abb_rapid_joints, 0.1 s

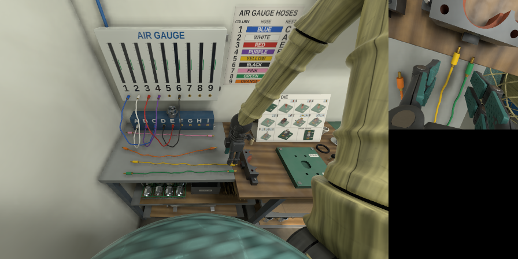R joints 144 18 0 135 -59 -16 148, 513 -288 950, -1 1 -100, -98 18 1, 55. Torso joints 712. Base. Camera 133 -16 1563, 70 -14 -70, -19 -98 0
MoveAbsJ [143.9,17.8,-0.5,134.6,-59.4,-16.1,147.7], vmax, fine, tool0;
g_MoveTo 55.5;
Set_torso [711.7];
Set_base [0.0,0.0,0.0];

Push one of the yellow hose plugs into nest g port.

MoveAbsJ [142.6,16.3,-1.2,134.4,-59.8,-14.0,148.3], vmax, fine, tool0;
Set_base [0.1,0.0,0.0];
